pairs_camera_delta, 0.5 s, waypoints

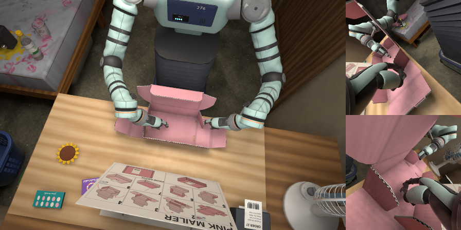R -78 51 876, -8 38 92, 98 17 1, 0, tips 28 66 79, 25 92 102, 4 34 54. L 181 56 871, 1 39 92, 99 12 -6, 0, tips 27 -66 79, 25 -92 102, 4 -33 53. Base. Camera 1600, 5 -39 -92

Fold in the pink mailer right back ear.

R: position x=-1 y=+3 z=+9 rotation rx=+0.2 ry=-2.3 rz=+0.8 thumb thumb_x=+0 thumb_y=+1 thumb_z=+0 index index_x=+1 index_y=-6 index_z=+2 middle middle_x=+0 middle_y=+0 middle_z=+0 | L: position x=-57 y=-9 z=+1 rotation rx=-0.5 ry=+1.7 rz=+4.5 thumb thumb_x=+1 thumb_y=+0 thumb_z=+1 index index_x=+0 index_y=-1 index_z=-1 middle middle_x=+0 middle_y=+0 middle_z=+0 | base forward=+0 left=+0 turn_left=+0.0
